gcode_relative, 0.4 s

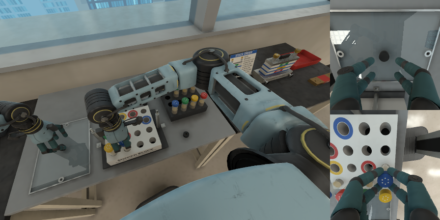R 371 18 128, 0 0 -100, -99 13 0, 6, tips 19 -10 130, 19 12 130, -19 13 130, -19 -12 130. L 524 271 68, 0 0 -100, 99 -15 0, 43, tips 19 29 131, 19 -30 131, -19 -30 131, -19 30 131. Base. Camera 120 -32 607, 53 -27 -81, -45 -89 0

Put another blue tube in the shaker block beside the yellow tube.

T1 G91 G1 X0.1 Y0.3 Z-1.4 A0.0 B0.0 C0.0 S0.0
T1 M100 (thumb) -0.2 -1.4 1.9
T1 M100 (index) 0.0 2.7 2.0
T1 M100 (middle) 0.0 2.7 1.8
T1 M100 (ring) 0.0 -2.6 1.8
T2 G91 G1 X0.0 Y0.0 Z0.0 A0.0 B0.0 C0.0 S43.5
